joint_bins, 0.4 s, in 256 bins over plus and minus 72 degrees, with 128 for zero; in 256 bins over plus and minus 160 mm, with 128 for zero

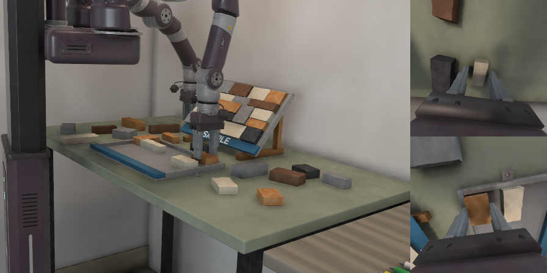R joints -9 80 -10 124 0 -14 -95, 345 -141 41, -1 0 -100, -97 -26 1, 48. L joints 26 88 11 41 0 41 -19, 525 413 30, -1 0 -100, -12 99 0, 45. Torso joints 905. Base. Camera -269 -1453 413, 41 89 -22, 91 -41 5

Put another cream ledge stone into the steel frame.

129 130 128 125 128 129 127 96 128 130 127 127 129 128 127 123 128 128 128 128
